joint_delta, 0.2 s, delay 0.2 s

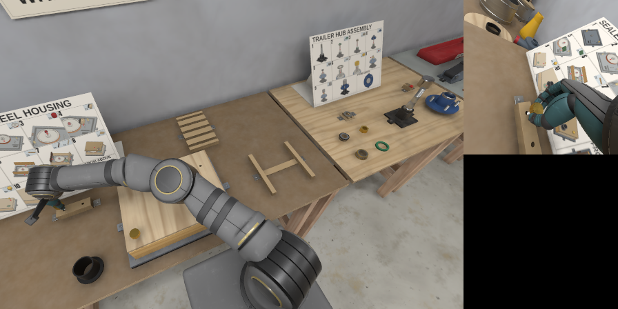R joints -22 78 66 49 -86 49 35, 509 478 858, 1 0 -100, 76 65 0, 18, tips 13 24 104, 18 55 105, 3 54 104. Torso joints 517. Base. Camera 9 129 1484, 57 -26 -78, -41 -91 0

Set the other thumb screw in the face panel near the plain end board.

R684451620670582515280485t501514496i500488497m500496498 B500500500
